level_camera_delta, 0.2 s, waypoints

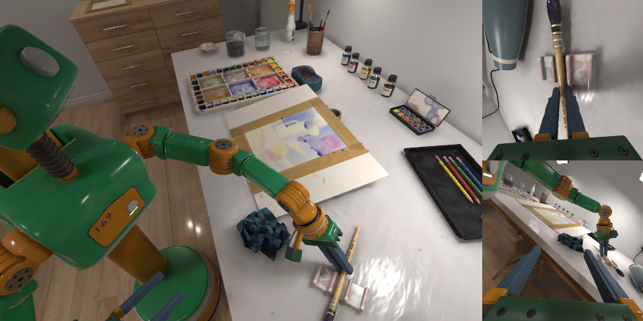R -214 554 151, 65 7 76, 72 -39 -58, 80. L 180 605 197, 51 78 -36, -68 62 39, 10. Camera 624, -7 74 67, 100 10 0

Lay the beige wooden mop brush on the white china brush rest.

R501500500 L499495501500500500510
